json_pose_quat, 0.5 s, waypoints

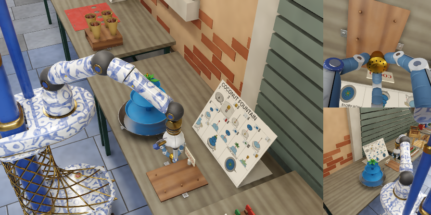R 435 -459 886, 0 -2 -100, 29 96 -2, 29, tips 0 -22 146, 19 11 146, -20 11 146. Base. Camera -23 -1359 2046, 31 69 -66, 91 -41 0
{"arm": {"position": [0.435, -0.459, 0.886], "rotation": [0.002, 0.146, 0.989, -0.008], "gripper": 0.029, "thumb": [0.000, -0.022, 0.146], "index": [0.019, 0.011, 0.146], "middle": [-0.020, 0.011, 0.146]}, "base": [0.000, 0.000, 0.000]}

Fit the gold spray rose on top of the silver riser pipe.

{"arm": {"position": [0.447, -0.375, 0.972], "rotation": [-0.001, -0.040, 0.999, -0.005], "gripper": 0.014, "thumb": [0.000, -0.006, 0.138], "index": [-0.001, -0.001, 0.135], "middle": [0.001, -0.001, 0.135]}}
